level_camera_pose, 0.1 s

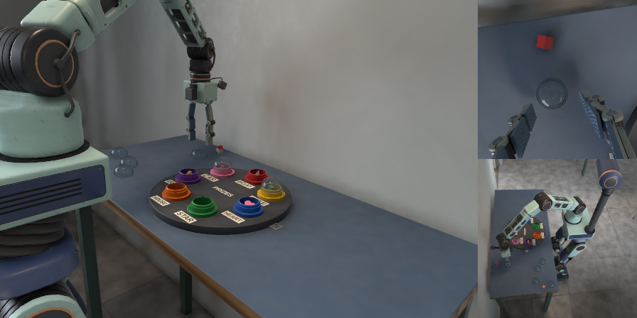R -114 341 1183, 0 100 -1, 76 0 -64, 68. Base. Camera 412, 1 33 94, 100 -4 0
R471585546500600499576500436068 B500500500

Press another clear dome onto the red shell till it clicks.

R471587548500600500576500435068
